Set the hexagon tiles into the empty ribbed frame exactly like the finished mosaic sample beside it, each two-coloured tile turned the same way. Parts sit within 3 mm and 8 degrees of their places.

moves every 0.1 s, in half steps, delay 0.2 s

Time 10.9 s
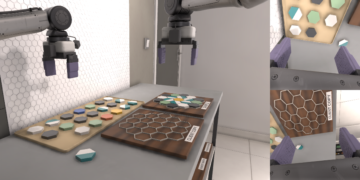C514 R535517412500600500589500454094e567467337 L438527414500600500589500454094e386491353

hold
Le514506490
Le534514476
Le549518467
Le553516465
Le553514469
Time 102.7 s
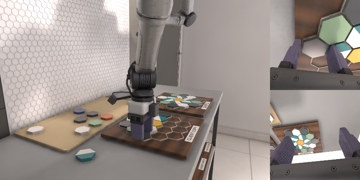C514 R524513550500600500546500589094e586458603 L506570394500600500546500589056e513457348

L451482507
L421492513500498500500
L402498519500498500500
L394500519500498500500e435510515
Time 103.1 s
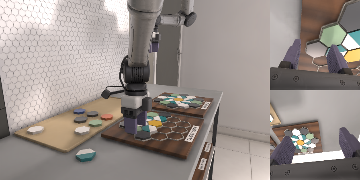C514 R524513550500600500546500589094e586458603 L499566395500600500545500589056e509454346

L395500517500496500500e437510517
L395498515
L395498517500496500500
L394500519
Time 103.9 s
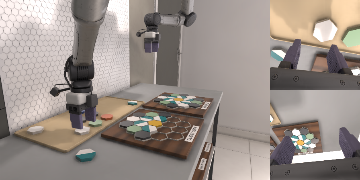C514 R524513550500600500546500589094e586458603 L456565402500600500541500591056e486459354

L395500517500498502500
L395504517500496502500
L397510518
L409516517500498500500
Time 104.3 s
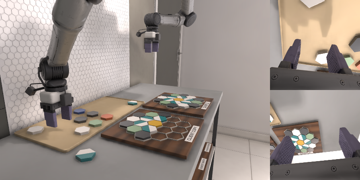C514 R524513550500600500546500589094e586458603 L434566406500600500539500592056e478464362

L423518513500498500500
L446516509
L467512505
L486508502
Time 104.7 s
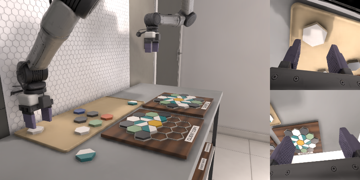C514 R524513550500600500546500589094e586458603 L416569409500600500538500593056e469469375

L496504499
hold
hold
hold
L500510500
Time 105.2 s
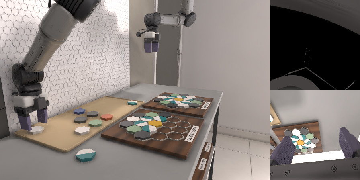C514 R524513550500600500546500589094e586458603 L413570410500600500537500593056e467471379

L500518500
L500518502
L500512500
L500506500
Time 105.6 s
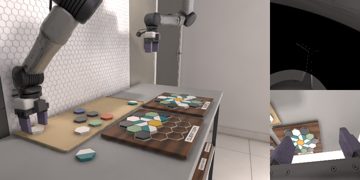C514 R524513550500600500546500589094e586458603 L413573410500600500537500593056e467472381

hold
hold
L500500500500498500460
L500500500500498500460
L500500500500500500460
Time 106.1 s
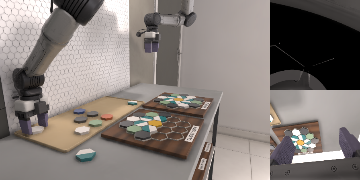C514 R524513550500600500546500589094e586458603 L413574410500600500537500593056e467473382

hold
L500500500500500500460
L500500500500500500490
L500498500500500500490
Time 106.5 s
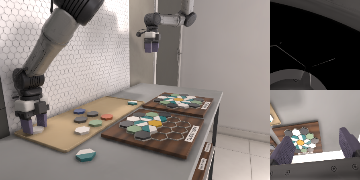C514 R524513550500600500546500589094e586458603 L413574410500600500537500593047e467473382

L502486500500500500490
L508472499
L528464502
L553464508500502500500
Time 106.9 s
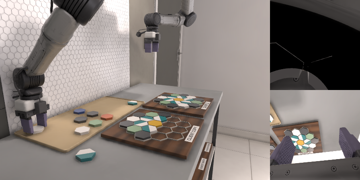C514 R524513550500600500546500589094e586458603 L413573410500600500537500593046e467473381

L583468514
L603474515
L613486516500502498500
L615496516500504498500
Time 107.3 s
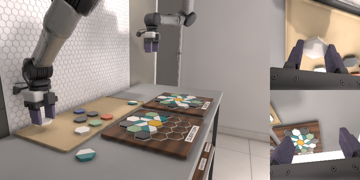C514 R524513550500600500546500589094e586458603 L423565411499600500538501593046e472468370

L614500520e538492471
L613500518500502500500
L611500516500502500500
L615502518
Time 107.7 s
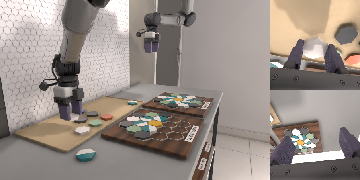C514 R524513550500600500546500589094e586458603 L447563415500600500539500592046e481465362

L615502518500502500500
L613500518500504500500
L613500518
L613500516500502498500
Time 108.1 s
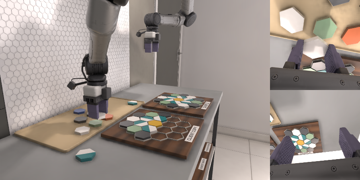C514 R524513550500600500546500589094e586458603 L470564419500600500541501591046e491466359

L615500518500502498500
L613500518500504500500
L613500518
L615500518
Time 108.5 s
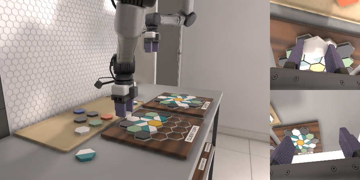C514 R524513550500600500546500589094e586458603 L494563422500600500542500591046e504468358

L615500516500502500500
L611502516e565506513
L599508514500502500500
L581514513
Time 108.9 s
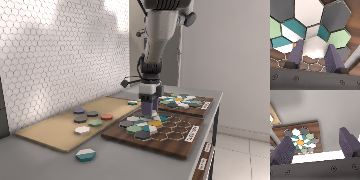C514 R524513550500600500546500589094e586458603 L517563426500600500544500590046e519470359

L557516508500502498500
L536512505
L516508502
hold
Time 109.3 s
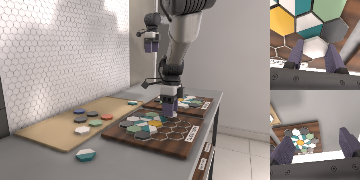C514 R524513550500600500546500589094e586458603 L535566429500600500545500589046e530472363

L500500500
hold
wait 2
L500508500500500502500
L500518500
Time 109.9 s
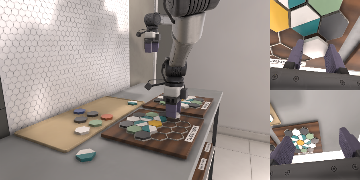C514 R524513550500600500546500589094e586458603 L537567429500600500545500589046e531472364

L500518500
L500510500
L500504500
L500504500500500500510
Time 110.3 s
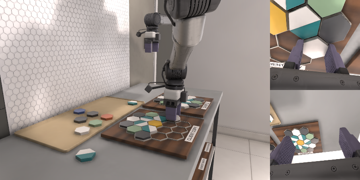C514 R524513550500600500546500589094e586458603 L537570429500600500545500589046e531473365

L500502500
hold
hold
hold
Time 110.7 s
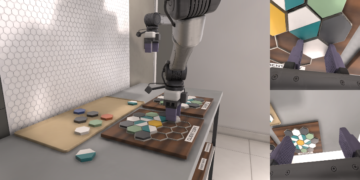C514 R524513550500600500546500589094e586458603 L537570429500600500545500589046e532473365

hold
L500498500
L498486502
L495474507
L485476522
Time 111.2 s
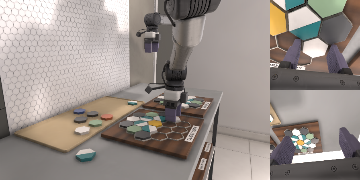C514 R524513550500600500546500589094e586458603 L537570429500600500545500589056e532473365

L474484543
L456492567500498500500e483534536
L444496583500496500500e477544551
L439500590500496500500
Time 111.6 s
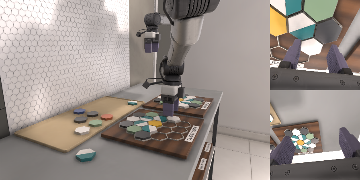C514 R524514550500600500546500589094e586458603 L534566433500600500545500589056e531474366

L441500591500496500500
L441500591500496500500
L439498590500496500500
L439500590500496500500
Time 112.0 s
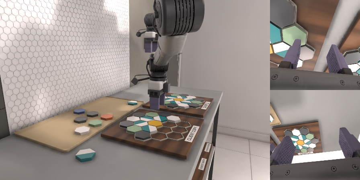C514 R524513550500600500546500589094e586458603 L522565451500600500543500590056e526483378

L441500589502496500500e467534576
L441504589502496500500
L439510586500496500500
L449516578
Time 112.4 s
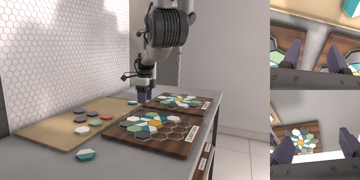C514 R524513550500600500546500589094e586458603 L510565470500600500540500592056e521491394

L457518565500498500500
L470516544
L480512529500498500500
L492506513
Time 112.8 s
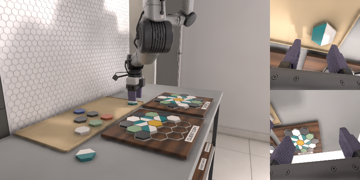C514 R524513550500600500546500589094e586458603 L499568486500600500538500592056e515496410

hold
hold
hold
L500510500
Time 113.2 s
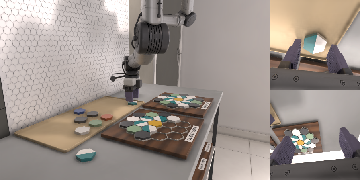C514 R524513550500600500546500589094e586458603 L496570490500600500537500593056e514496415

L500520500
L500520500
L498514500
hold
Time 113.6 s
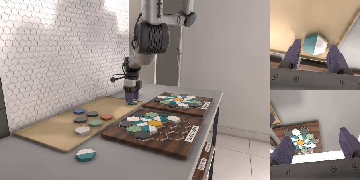C514 R524513550500600500546500589094e586458603 L496572490500600500538500593056e514496416

hold
hold
L502500500500500500460
L502500500500500500460
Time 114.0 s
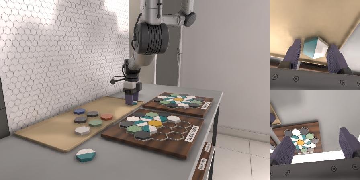C514 R524513550500600500546500589094e586458603 L496574490500600500537500593056e513496416

L500500500500500500460
L500500500500500500460
L500500500500500500490
L500500500500500500490
L500492498500500500490
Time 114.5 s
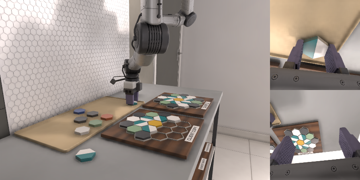C514 R524513550500600500546500589094e586458603 L496574490500600500538500593046e513496416

L501480496500498500500
L506468485500494500500
L517464468500488500500
L528466443500480500500e531488438
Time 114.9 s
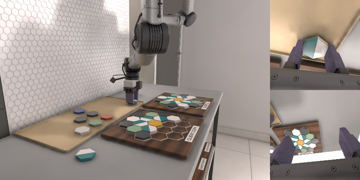C514 R524513550500600500546500589094e586458603 L496571489500600500537500593046e514496415

L537470422500472500500e541482421
L541478411500466500500e552476414
L545490407500464500500e558470419
L545498407500464500500e557464423
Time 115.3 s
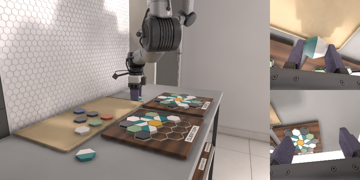C514 R524513550500600500546500589094e586458603 L502564477500600500521500598046e520494403

L545502407500466500500e555460427
L545502407500466500500e552456431
L545500409500466500500e552452435
L543500407500466500500e551448439
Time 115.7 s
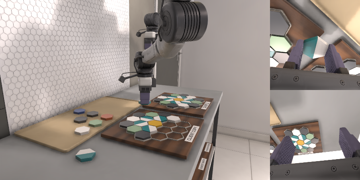C514 R524513550500600500546500589094e586458603 L512564457500600500496500600046e532487387

L543500407500464500500e549444442
L545500407498464502500e546442446
L545500407500466502500e545440452
L542506415500468500500e540446459
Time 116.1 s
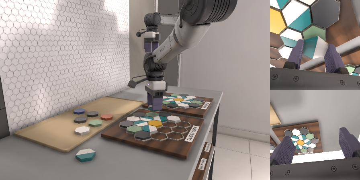C514 R524513550500600500546500589094e586458603 L521563438500600501470500595046e542476374

L535512424500472500500
L526516445500478500500
L519514462498486500500
L511510479498492500500
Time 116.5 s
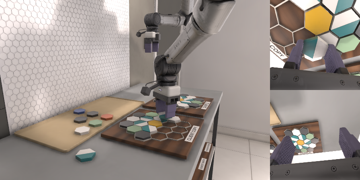C514 R524513550500600500546500589094e586458603 L529565421499600500450499587046e551465365

L503504490
hold
hold
hold
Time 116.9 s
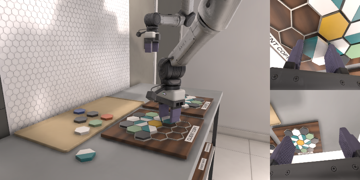C514 R524513550500600500546500589094e586458603 L531567417500600499446500584046e553463364

L500510502502500500500
L500518502
L500518502
L500512502
hold
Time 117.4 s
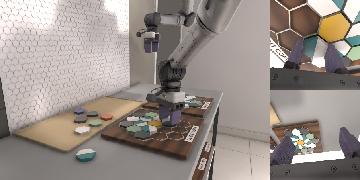C514 R524513550500600500546500589094e586458603 L531569417499600500446499584046e553463365

L500502500500500498510
hold
hold
hold
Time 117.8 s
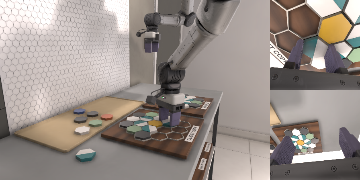C514 R524513550500600500546500589094e586458603 L531570418500600501446500584046e552465366

hold
hold
L500498498
L498488498
L495476495
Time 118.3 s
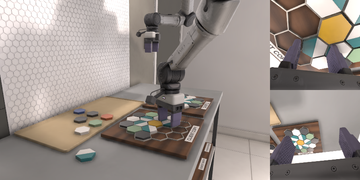C514 R524513550500600500546500589094e586458603 L531570418500600501446500584056e552465366

L480474485500502500500
L461482472500504500500
L437492459500506502500e443492462
L424498449500508502500
